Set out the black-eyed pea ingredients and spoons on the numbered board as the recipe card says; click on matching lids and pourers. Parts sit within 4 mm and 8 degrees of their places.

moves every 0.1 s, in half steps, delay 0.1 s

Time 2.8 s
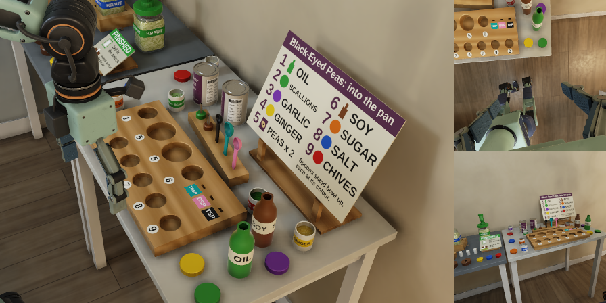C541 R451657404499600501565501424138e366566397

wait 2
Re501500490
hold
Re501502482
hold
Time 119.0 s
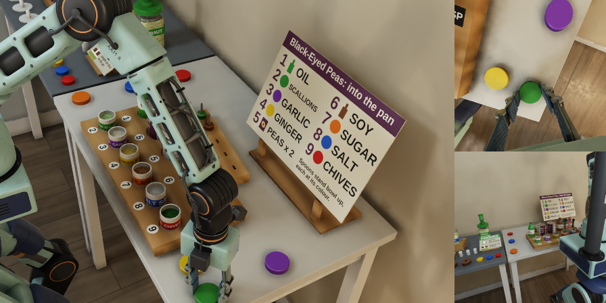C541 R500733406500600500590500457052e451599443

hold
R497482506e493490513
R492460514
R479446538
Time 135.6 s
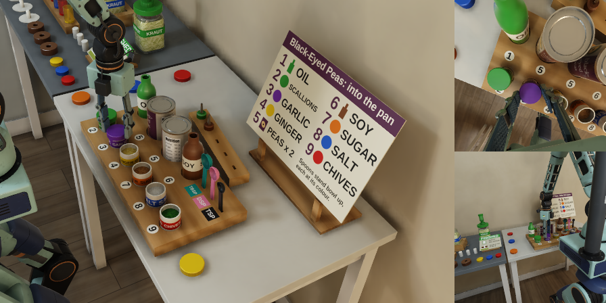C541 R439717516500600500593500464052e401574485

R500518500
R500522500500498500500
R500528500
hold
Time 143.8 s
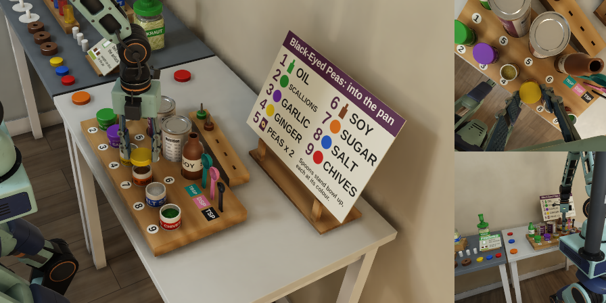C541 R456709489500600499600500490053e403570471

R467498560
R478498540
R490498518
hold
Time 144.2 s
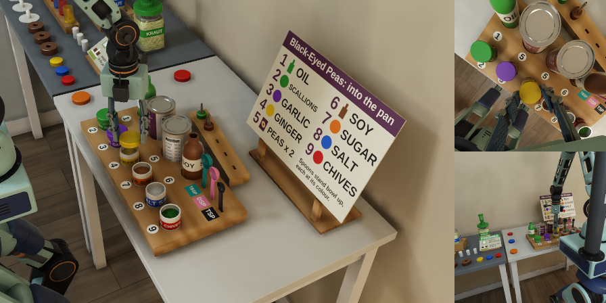C541 R449709501500600499600500490053e401570473

hold
hold
hold
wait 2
R499518493
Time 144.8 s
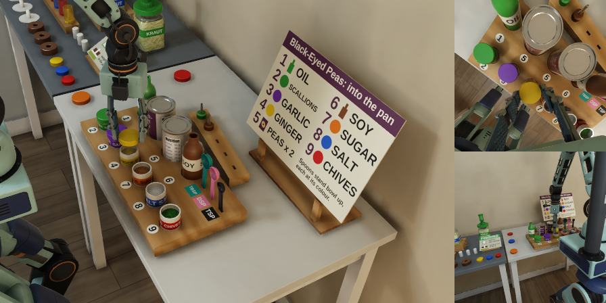C541 R449709501500600500600500490053e401570473

R496534487
R497532492
R499520496
R499514499
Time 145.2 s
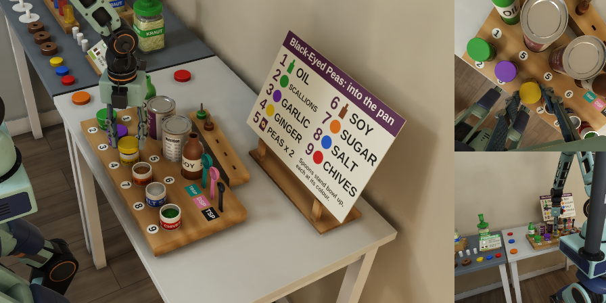C541 R449714499500600500600500490053e404572476

R500514500
R500512500
R499508501
R499506501
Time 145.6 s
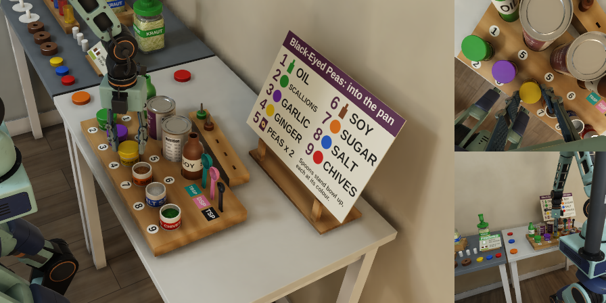C541 R448717499500600500600500490053e406573477

R500506500
hold
hold
R500512500
R500520500
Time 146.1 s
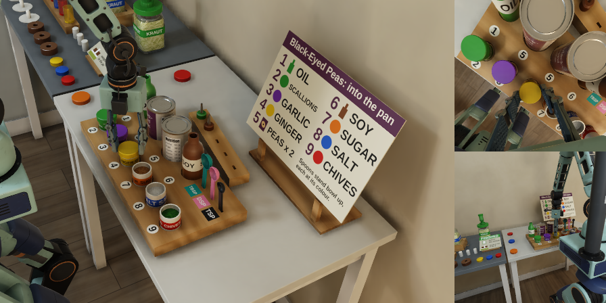C541 R448717499500600500600500490053e406573477

R500526500
R500530500
hold
hold
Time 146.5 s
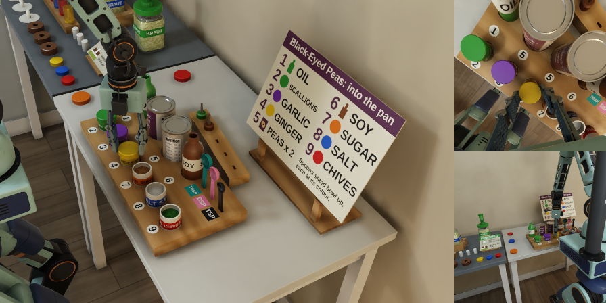C541 R449717499500600500600500490053e407573478

hold
R500520500
R500510500
R500498500
R500490500
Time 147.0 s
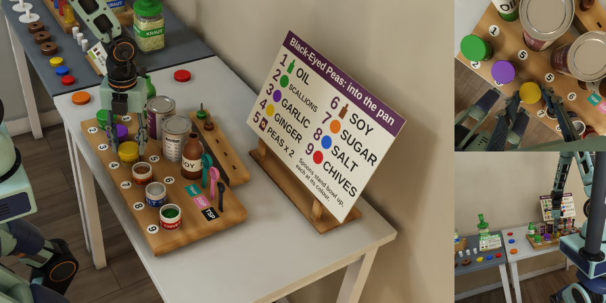C541 R449717499500600500600500490053e406573477

R500488500
hold
hold
hold
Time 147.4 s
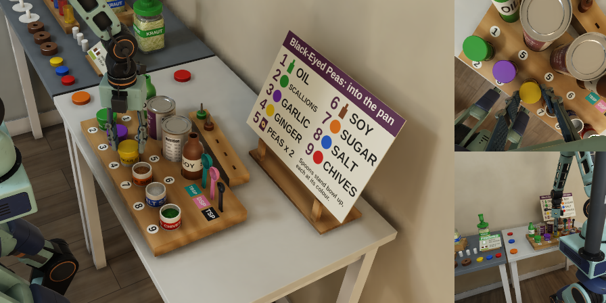C541 R449716499500600500600500490053e405572476

hold
R500506500
R500512500
R500510500
R500504500500500500515
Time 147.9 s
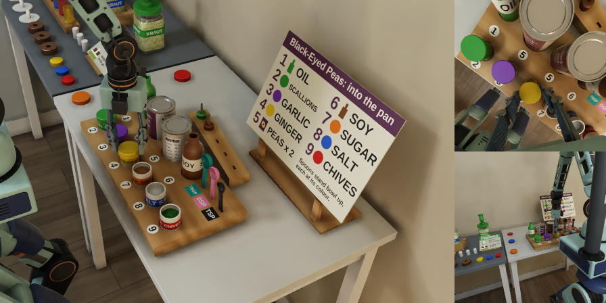C541 R449717499500600500600500490053e406573477

hold
hold
hold
hold
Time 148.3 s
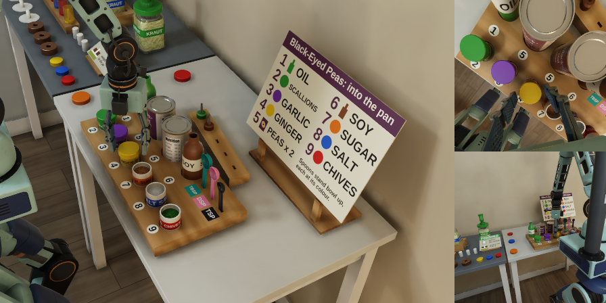C541 R449718499500600500600500490068e407573478

hold
R497484503
R494468509
R485464524500502500500
R474472544500506500500
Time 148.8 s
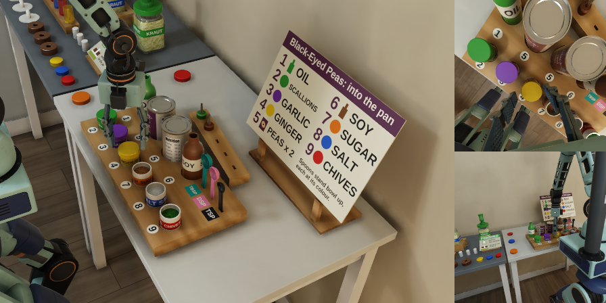C541 R447712502500600500599500489068e402571475

R460486567500506500500
R449496581500508500500e478504529
R446500587500510500500e478506537
R444500588501510501500e481508537
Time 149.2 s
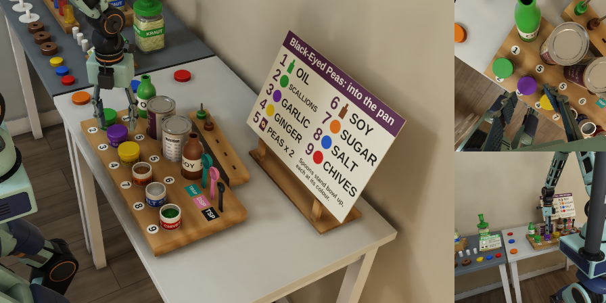C541 R435710521501600499598499482068e397572480

R446500587501508501500
R446500587501508501500
R444500588501508501500
R444502588501510501500
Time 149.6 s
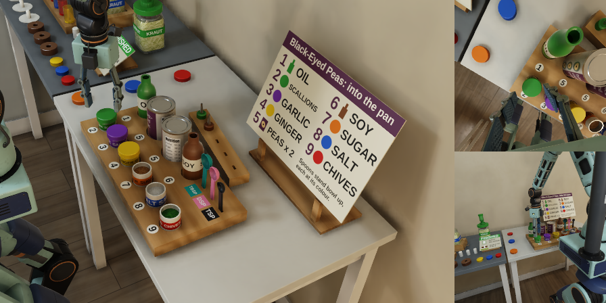C541 R425710538500600499597500477068e393574489

R446510587501510501500
R447520585501508501500
R447532585501508501500
R450540580503508500500
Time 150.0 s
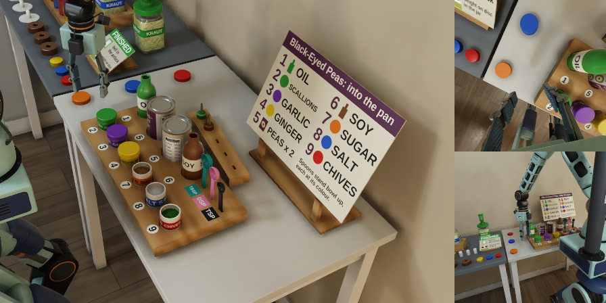C541 R413714557500600499595500470068e390581501

R453542574503508500500
R460538564501506501500e477540553
R469528548501504501500e481532540
R482518530501502499500
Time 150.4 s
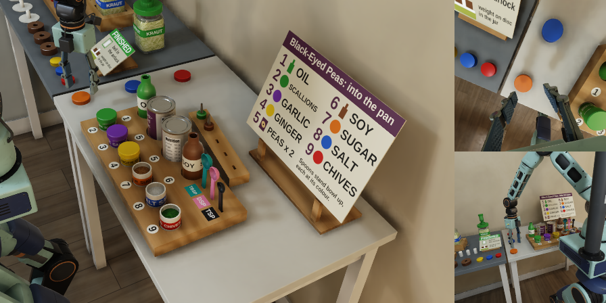C541 R404723571500600499594500466068e385589513

R492508514503502500500
hold
hold
R500498500
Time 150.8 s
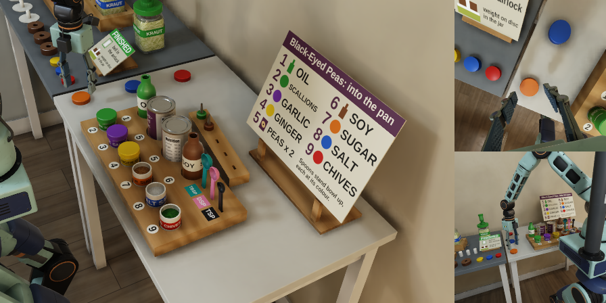C541 R403724572500600500594500465068e384590514

hold
hold
hold
R499524501
R497544506
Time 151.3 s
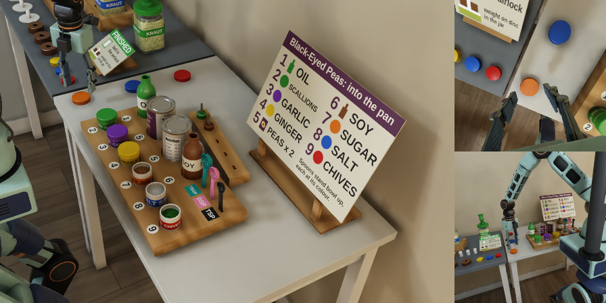C541 R403725573500600500594500465068e385591515

R497546506
R499530501500500500472
R500518500
R500508500
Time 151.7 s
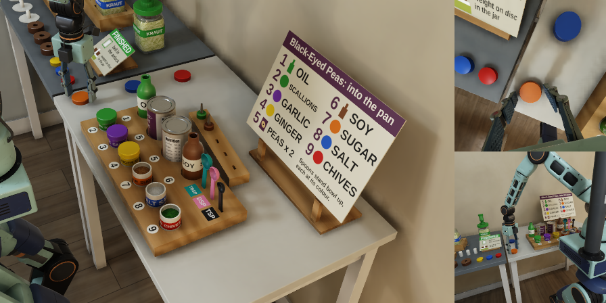C541 R403733573500600500594500465058e385595519

hold
hold
hold
hold
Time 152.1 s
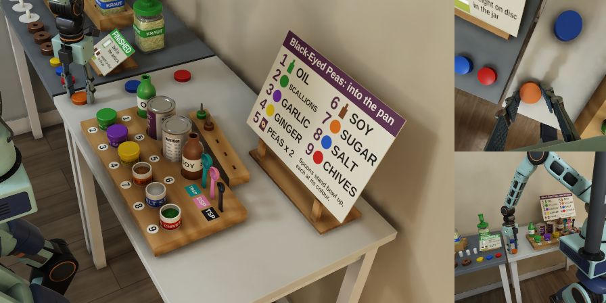C541 R403733573500600500594500465052e385595519

R503482497
R507462490
R518444470
R533440449
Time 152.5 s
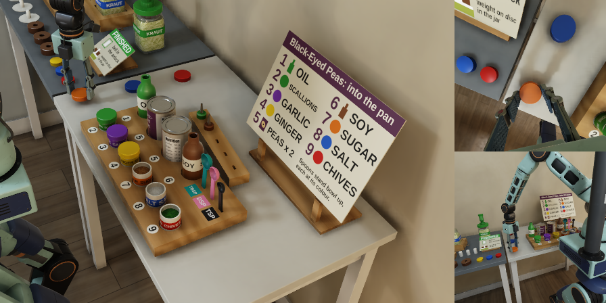C541 R406724569500600500594500465052e386590514

R544440432
R550444420
R554450416
R556456414
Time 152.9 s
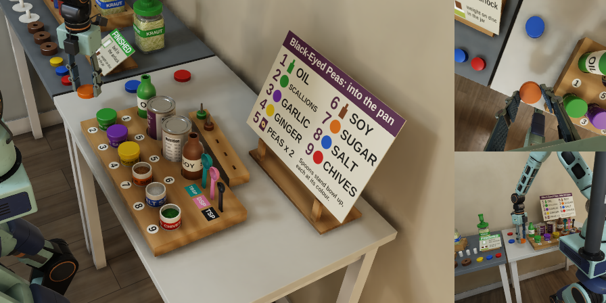C541 R415713554500600501594501465052e390579498

R557470410
R558486409
R560496410499500499500
R560498407
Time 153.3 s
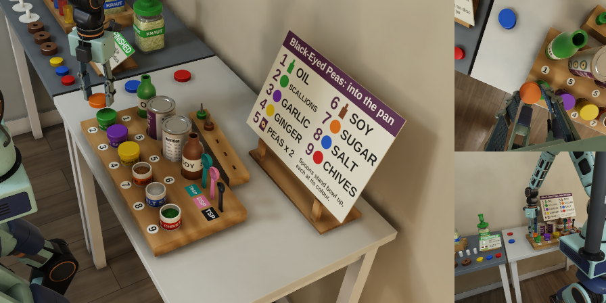C541 R428709534499600501594501465052e394573485

R560500407
R561500406
R560500407
R558500406
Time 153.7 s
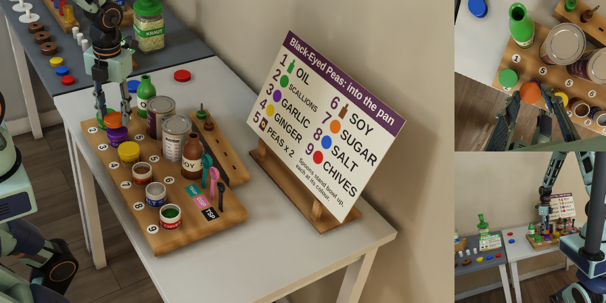C541 R441709513499600501594501465052e398571476

R560500407e513498481
R561500406
R556500414
R550500420
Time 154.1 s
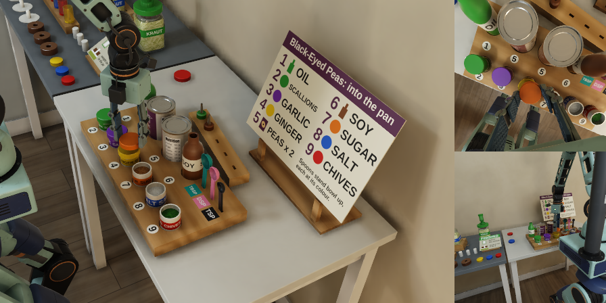C541 R455709491499600501594501465052e402570472

R539500440
R526500462
R513500481
hold
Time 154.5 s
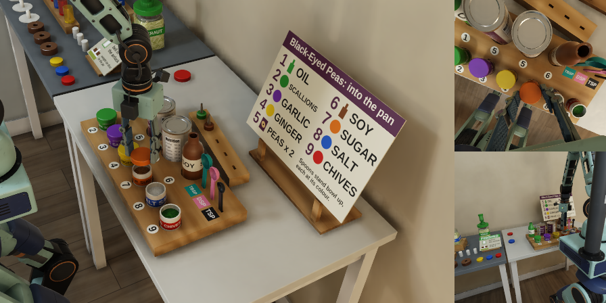C541 R459709484500600501594501465052e405571470

R500500500499500499500
hold
hold
hold
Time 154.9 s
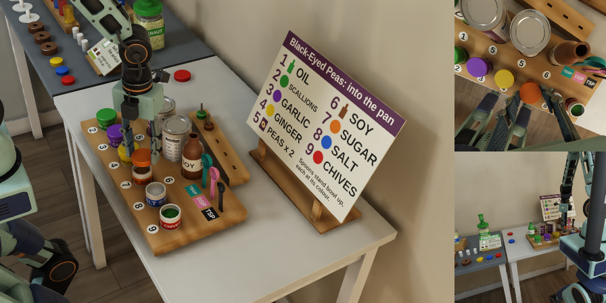C541 R459709484500600500594500465052e405571470

hold
R497516497
R494532492
R497530494
R499520499
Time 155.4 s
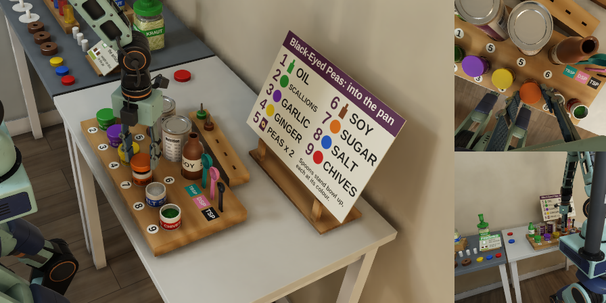C541 R459714483500600500594500465052e408572473

R500514500
R500514500
R500512500
R500510500
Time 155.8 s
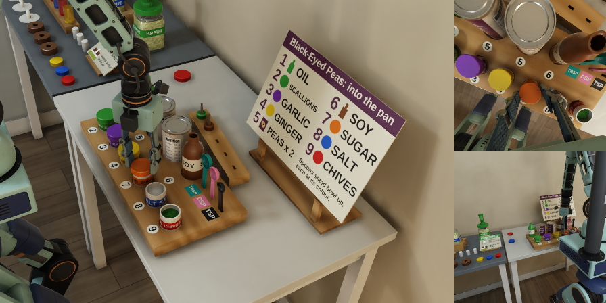C541 R459717483500600500594500465052e410573474

R500506500
hold
hold
R500512500
R500518500
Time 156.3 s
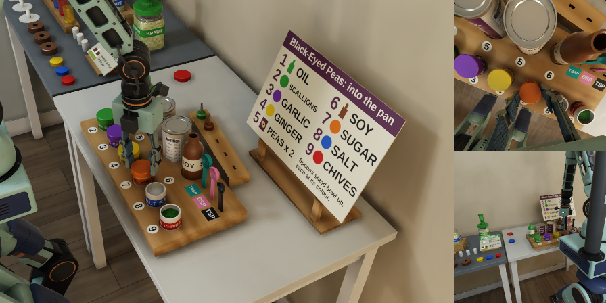C541 R459717483500600500594500465052e411573474

R500524500
R499528501
R499530501
hold
